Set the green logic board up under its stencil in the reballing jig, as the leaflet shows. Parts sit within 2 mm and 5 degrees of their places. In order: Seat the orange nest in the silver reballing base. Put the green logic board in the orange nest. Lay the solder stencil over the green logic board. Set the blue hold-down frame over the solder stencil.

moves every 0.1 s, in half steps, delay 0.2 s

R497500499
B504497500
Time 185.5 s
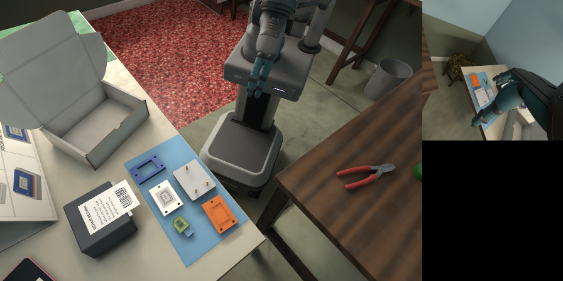C554 R530579350500600500458500409081t513490603i518589604m503590605e554527452

B514491500
B525485500
R492502495 B528483500
B519488500
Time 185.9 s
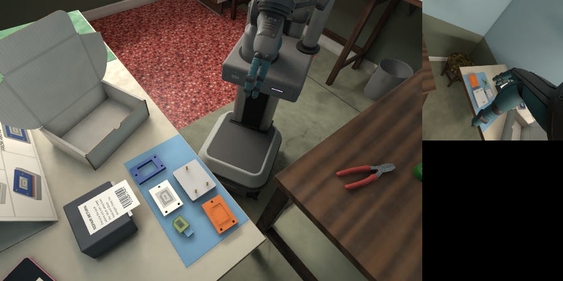C554 R527579349499600500458499409081t513490603i518589604m503590605e552527451

hold
hold
hold
hold
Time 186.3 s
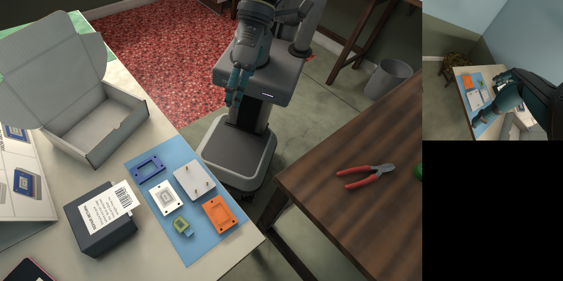C554 R520579344500600500458500409081t513490603i518589604m503590605e544527446

hold
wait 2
Rm500499500
Ri498500500m500487500
Ri497500500m500460488
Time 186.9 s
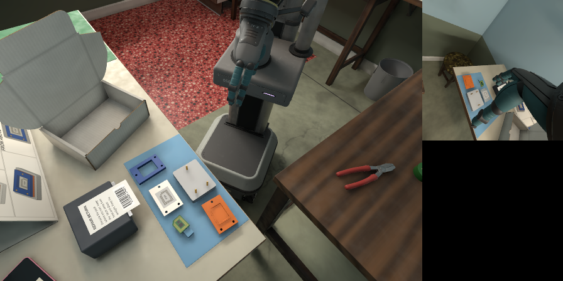C554 R520579344500600500458500409081t513490603i518589604m503590605e544527446

Ri496500500m501454471
Ri497500500m502466461
Rm502485470
Rm501496485
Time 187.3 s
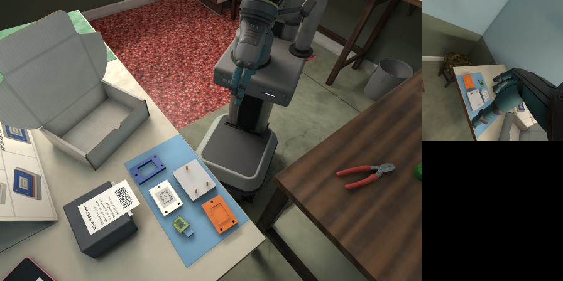C554 R520579344500600500458500409068t513490603i515589604m504551593e544527446

hold
hold
R496514489500504500500t500505501i500495501
R494530475500510500500t500509500i499490499
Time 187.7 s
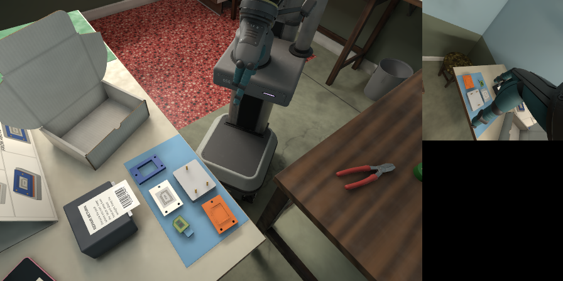C554 R520579344500600500458500409061t513490603i513589604m505537563e544527446

R488558453500520500500t500511495i499488493
R486578438500526500500t500513489i500487487
R483592429500530500500t500511488i500491489
R482596424500532500500t500507498i500496499m500500499
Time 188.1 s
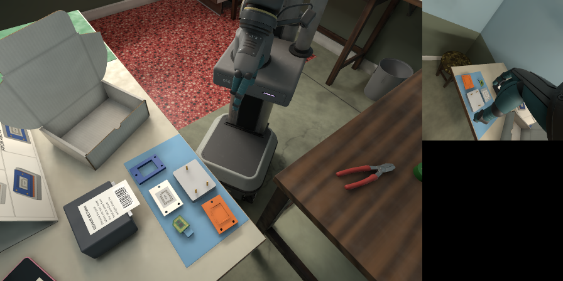C554 R520584341500600500453500412046t513499603i512577603m505537563e543527441

R484596423498532501500t500500497i500500498
R484598423498532501500t500502498i500500499
R484598423498532501500t500508498i501492497m500500498
R482598424497532499500t500499499i500500499m500500501
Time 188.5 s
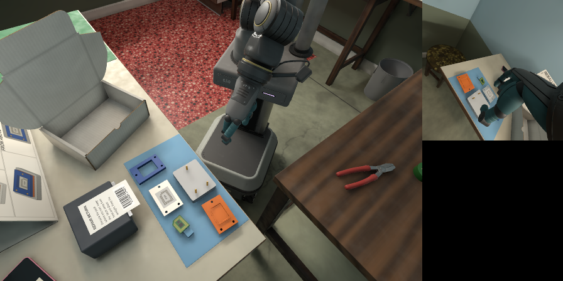C554 R517601328500600501437501422031t513509595i513569594m505537562e537530424

R483598426498532501500t500502498i501497498m500500501
R484600430498530501500t500497498i500503499
R485600441498524501500
R489596455498518501500
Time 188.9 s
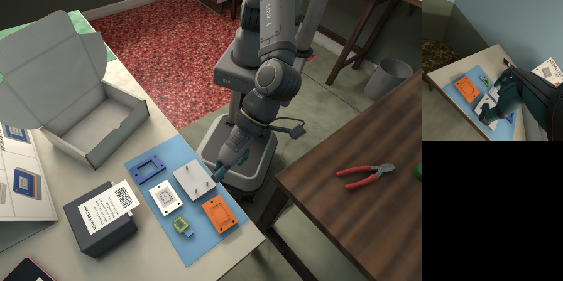C554 R514620312500600501421500438027t513512592i513566591m505537562e535544401

R492576472498512501500
R496552486
R498526497
hold
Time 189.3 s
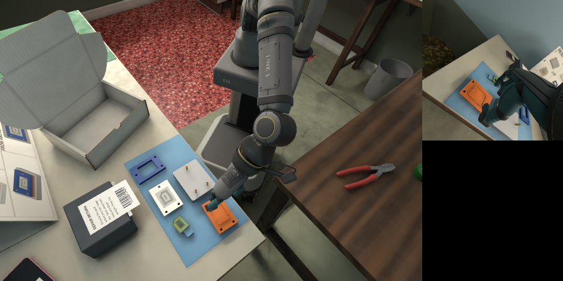C554 R513635305500600500416500446030t513510591i513568591m505537562e535553392

hold
hold
hold
hold
hold
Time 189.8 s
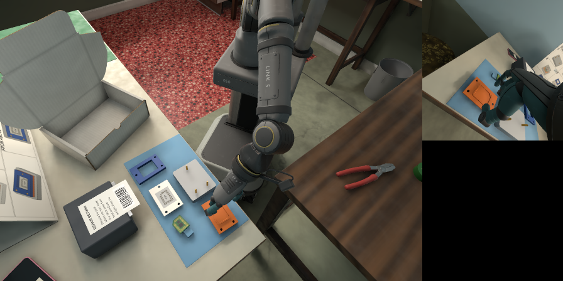C554 R513638305500600500415500447030t513510591i513568591m505537562e536555390

hold
hold
R498498501
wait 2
R489512497
R482524494501500497500
R481538493
R488542496
R495538499
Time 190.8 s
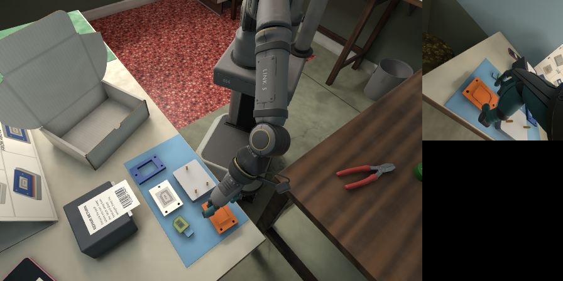C554 R511641304500600500415500447030t513510591i513568591m505537562e535556390

R497526499
R498514501
hold
hold
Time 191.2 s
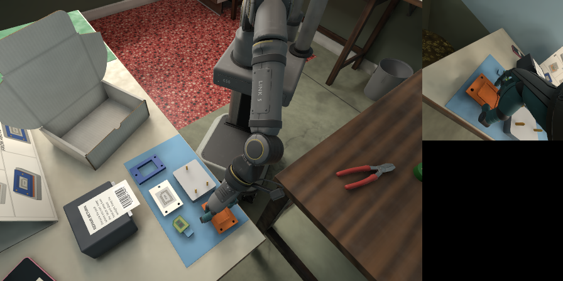C554 R510647303501600500415501447030t513510591i513568591m505537562e535560387

R498502501t500502500i500498501
Rt501508500i501492501
Rt501512500i501488501
Rt501511500i501489500
Rt500504500i500499500
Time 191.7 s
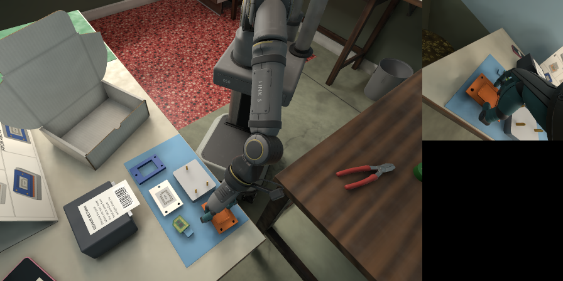C554 R510647303501600500415501447023t514514591i514563591m505537562e535560387

Rt500500498i501497498m500500499
R498502501t500501498i501496498m500500497
R498488501
R497470502t500503499i500495499m500500497
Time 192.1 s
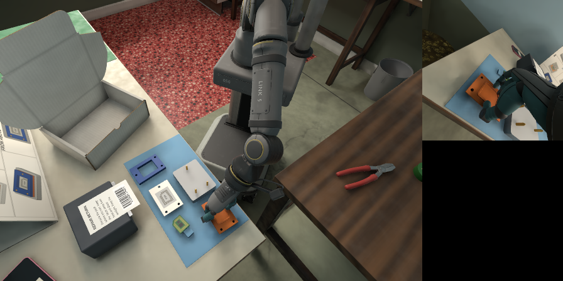C554 R510647303501600500415501447022t514515591i514561591m505537561e535560387

R489446513m500500497
R478432530500498500500
R458446558500496500500
R441472580500492500500m500500497
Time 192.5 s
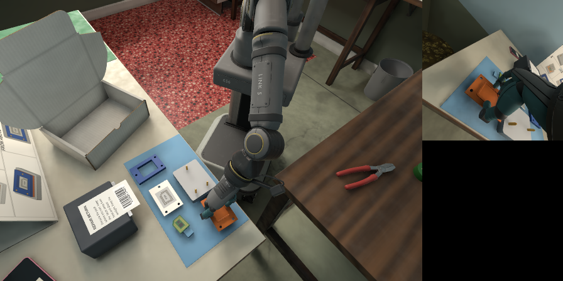C554 R508640305501600500415501447021t514515591i514562592m505537557e534555390

R431494591501492502500
R436500588501492502500
R451502569
R465502547500496500500
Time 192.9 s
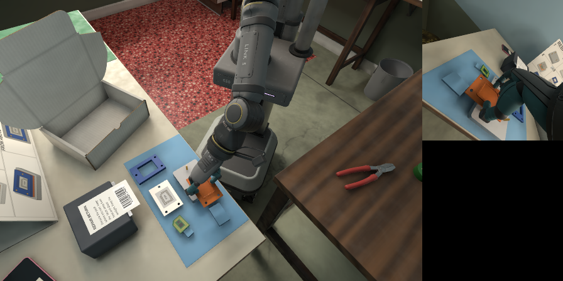C554 R499637318500600500418500443021t514515591i514562592m505537555e532547398

R481500523
hold
Rt500503500i501496500
R498500501t500503500i500497500
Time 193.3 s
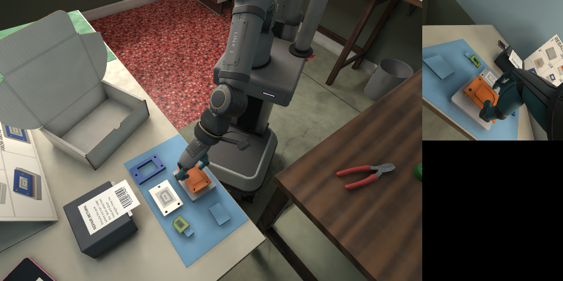C554 R493637326500600500419500441017t514517590i514557590m505537555e531542403

Rt500504501i500498501m500500508
Rt501504500
Ri500501501
Ri500498499m500500501
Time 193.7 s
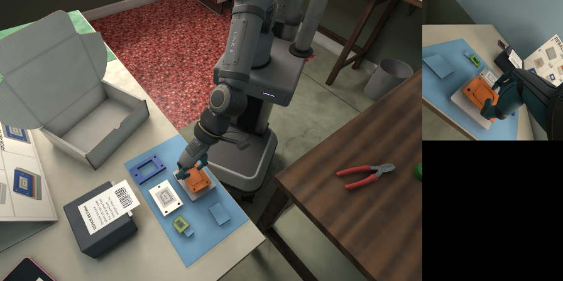C554 R493637326500600500419500442012t514521590i515554591m505536561e531542403

Rt499496500i499506500m500500501
R500500500500502500500t499490500i499511500
R500500500500506500500t498490501i499513500
R502500499500508500500t499492501i499509500
R502498499500510500500
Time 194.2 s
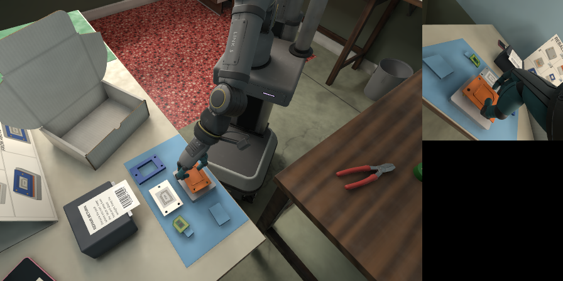C554 R493637326500600500419500442017t514519590i514560591m505537563e531542403

R503498501500508500500
R501500502500506500500
hold
hold
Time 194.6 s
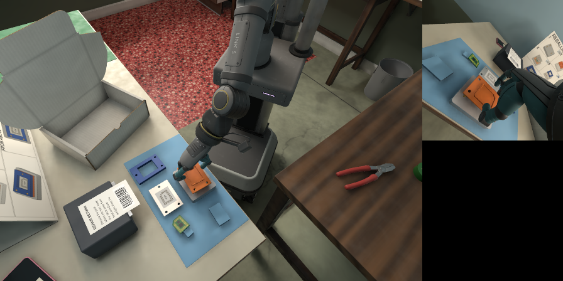C554 R494637326500600500416500446029t513511591i513569591m505537563e532543403

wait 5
R499506498
R499512498501500497500
R499516498
R498516501
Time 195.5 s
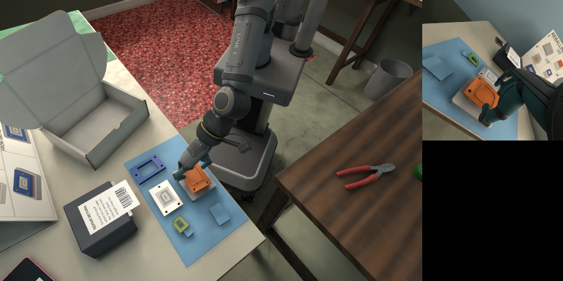C554 R494637326500600500415500447029t513511591i513569591m505537563e531543402

R498510501
hold
hold
hold
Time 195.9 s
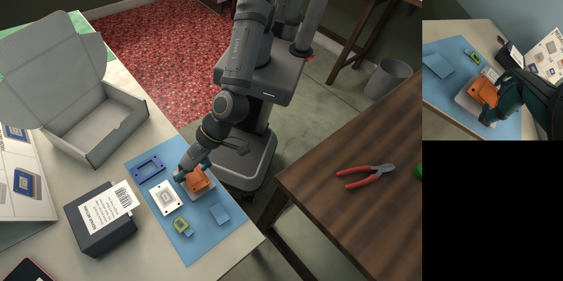C554 R494640326501600500415501447029t513511591i513569591m505537563e531544401

Rt501507499i501494500
Rt501512499i501489500
Rt501512499i501488500
Rt501505500i500499500
Rt500498500i500499499m500500498
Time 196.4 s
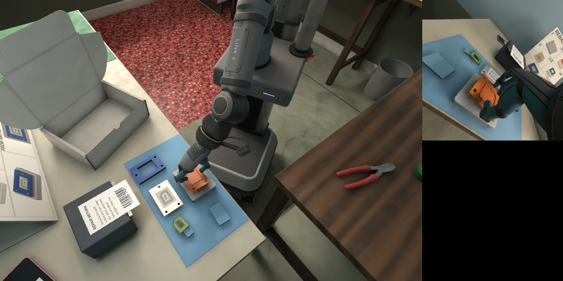C554 R494640326501600500415501447017t514519591i514561592m505537563e531544401

Rt499492500i500497500m500500499
Rt500499500
Rt500503500m500500501
Ri500498500
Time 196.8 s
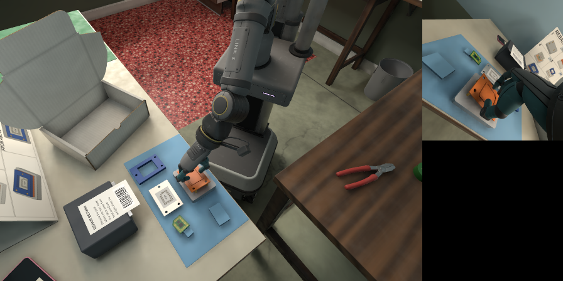C554 R494640326501600500415501447017t514518591i514557591m505537562e531544401

Rt500504500i500499500
Rt500499500
Rt501502499i501496499m500500499
Rt500501500i500499500m499500500
Rt500502499i500498499m500500499
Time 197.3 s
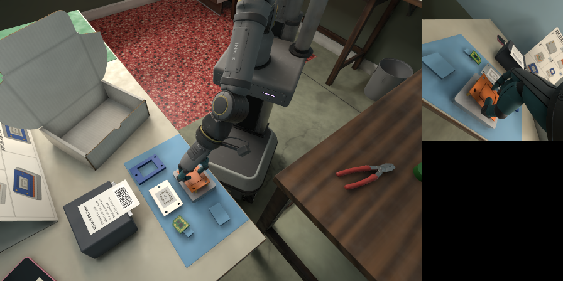C554 R494640326501600500415501447011t514522591i515555592m505537562e531544401

R498494501t500501500i499502500m500500501
R498482501498496501500i500502500
R498476501498492501500
R498482501498488501500
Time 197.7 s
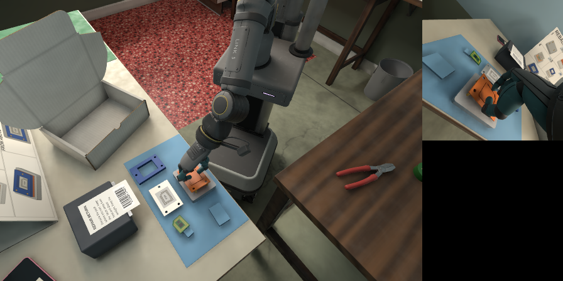C554 R494639326501600500415501447009t514524590i515554591m505537563e531544401

R498492501500490500500
hold
hold
hold
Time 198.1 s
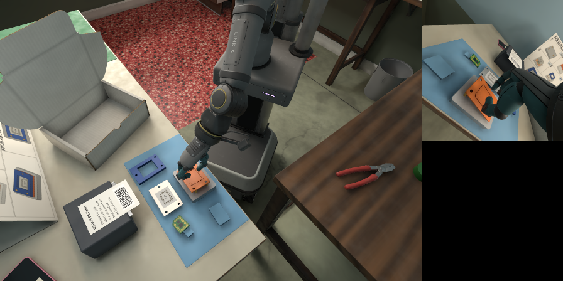C554 R493637326500600500419500442009t514524590i515555591m505537563e531542403

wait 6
R501500497t500494501i499506500
R501500495t499489500i498511500
R505500492t498485503i498515503
R505500492t499486507i499517509
R505500492t499486510i499513510
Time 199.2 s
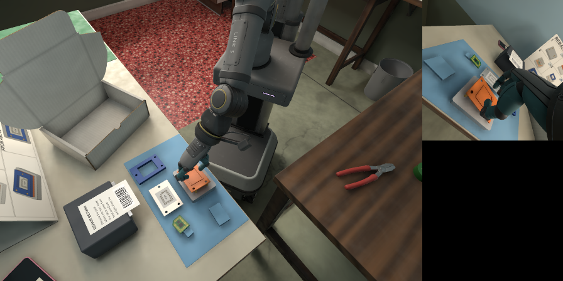C554 R494637325500600500419500442024t513514591i513565592m505537563e531543403

R504500491t500491507i500507506
R504498491
R505498490
R505498492
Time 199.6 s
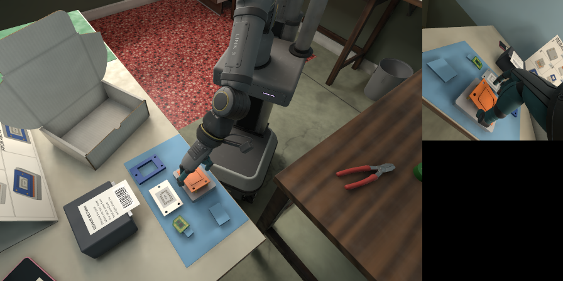C554 R495637323500600500419500442044t513501601i512579602m505537563e531543402

R505500492
R504500491
R504500491501498502500
R504500491
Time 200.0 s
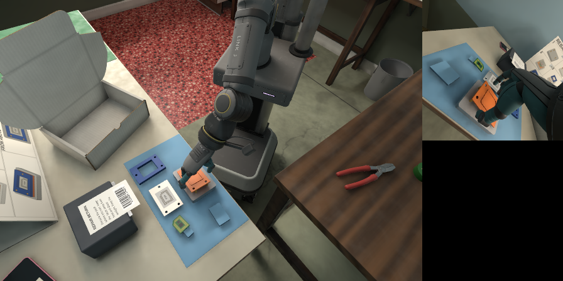C554 R496637322500600500419500442044t513500601i512578602m505537563e531544401

R505502492
R503508493
R501514497
R499518498
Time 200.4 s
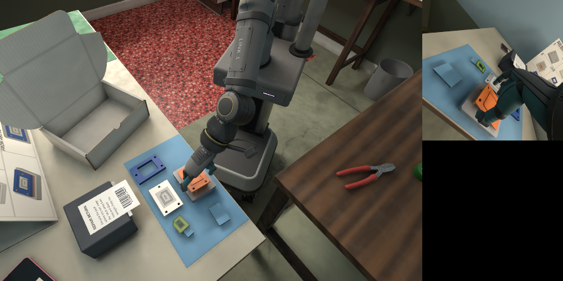C554 R497637320499600500419500441045t513500601i512578602m505537563e531545400

R498516501
R500512500
hold
hold
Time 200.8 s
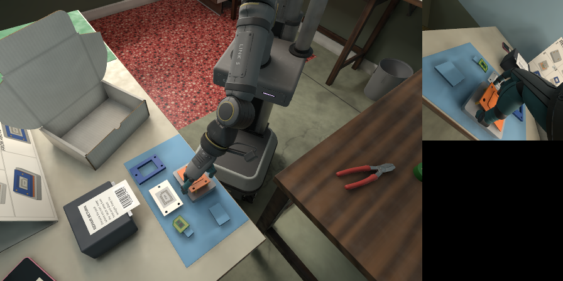C554 R497640320499600500419500441045t513500601i512578602m505537563e532546399

hold
R498498501
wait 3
Rt500504495i500495493
Rt500511489i500489489
Rt500506497i500499500m500500499
Rt499498501i500501500
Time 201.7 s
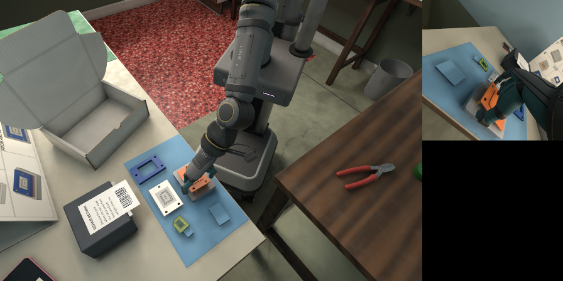C554 R497640320499600500419500441039t513503598i513574598m505537563e532546399

Rt499498503i501498500
Rt500500501m500500498
hold
Rm500500498
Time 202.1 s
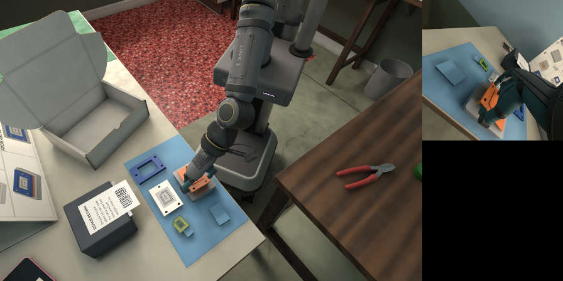C554 R497640320499600500419500441037t512505597i513572596m505537562e532546399

hold
Rm500500499
hold
R501500502
R504498502
R504498502
R504498502
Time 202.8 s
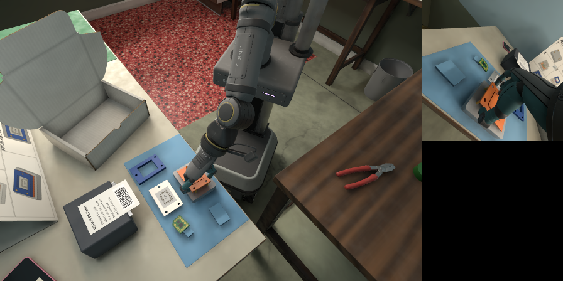C554 R497641320499600500419500441037t513505597i513572596m505537559e532546399

hold
hold
hold
hold
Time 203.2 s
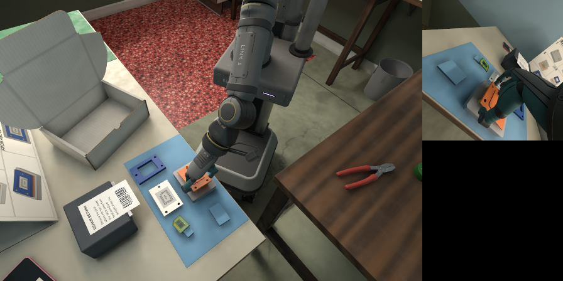C554 R498640320499600500419500441036t513505597i513572596m505537559e532546399

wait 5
R499502498
R499504498
R499506498
R499506498t499501500
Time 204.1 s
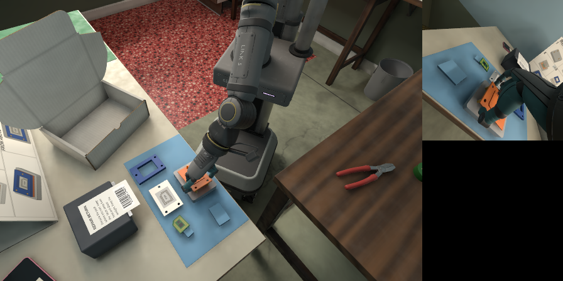C554 R498641320499600500419500441036t513505597i513572596m505537559e532546399

R500508500
R500510500
R500508500
Rt501501500
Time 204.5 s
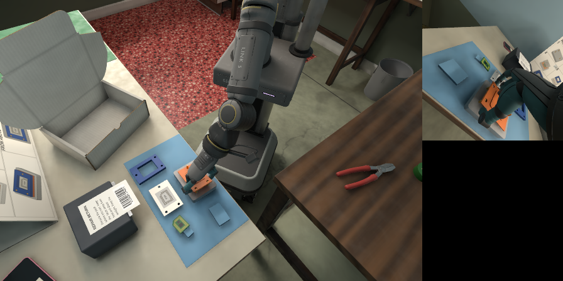C554 R498642320499600500419500441036t512505597i513572595m505537559e532547398

hold
hold
Rt500502495i500497496m500500503
Rt500503494
Rt500503495
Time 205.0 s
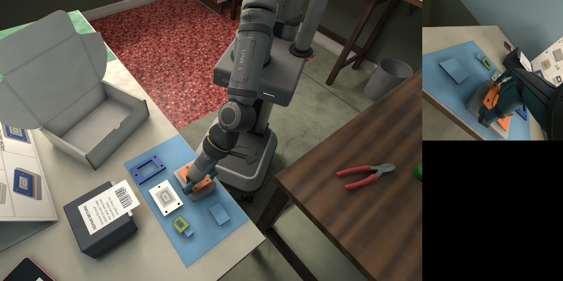C554 R498643320499600500419500441035t513506597i513571595m505537559e533547397

Rt500500501i500501500
Ri500500501m500500499
Rt501499502i500500501m500500498
Rt500499502i500501502m500500499
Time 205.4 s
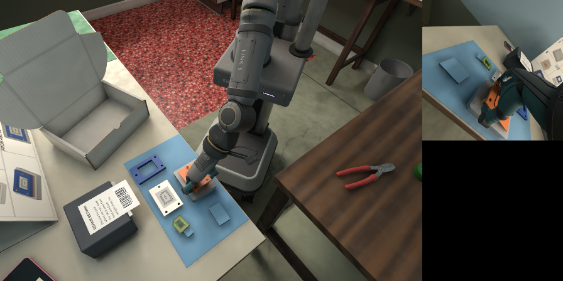C554 R498643320499600500419500441032t513508592i513569592m505537562e533547397

R498496501t500497504i500503505m500500501
Rt499496504i500504506
Rt500495503i500506505
Rt500497502
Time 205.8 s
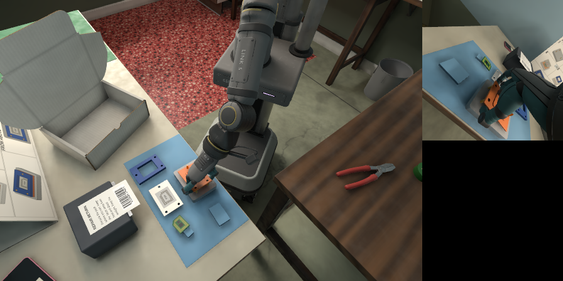C554 R498643320499600500419500441036t513505597i513572596m505537561e532547398

R500498500
R500486500
R498474501499500498500
R492464510491502494500
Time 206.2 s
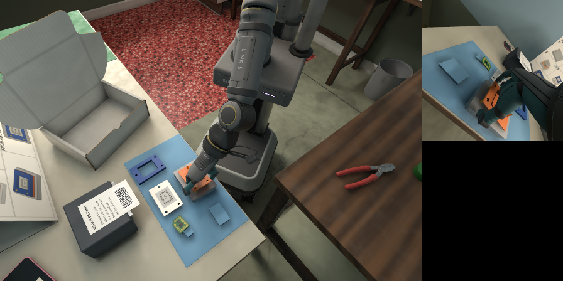C554 R498642320499600500419500441043t513502599i513577600m505537562e532547398

R485464521484502489500
R477474532476502484500
R473486537472500482500
R475496536472502482500
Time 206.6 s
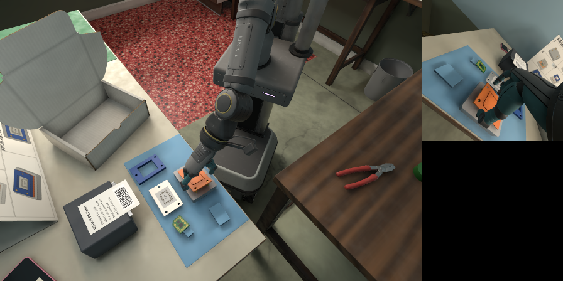C554 R497637322504600494419499442043t513502600i513577600m505537562e532544401

R481498530479502485500
R490498518488500491500
R494500509495500496500
hold
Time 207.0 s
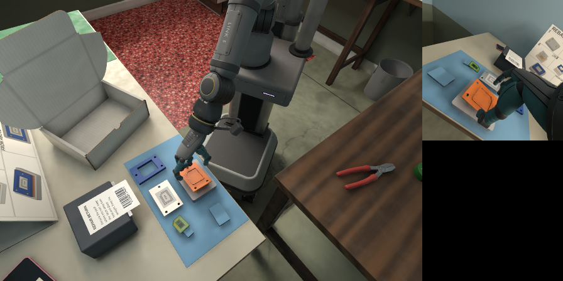C554 R493635327514597479418499443043t513502600i513577600m505537562e532539407

R498500501
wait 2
Rt500498501i500502502m500500504
Rt500495503i502506504m499504519
Rt500492504i504509504m498524537
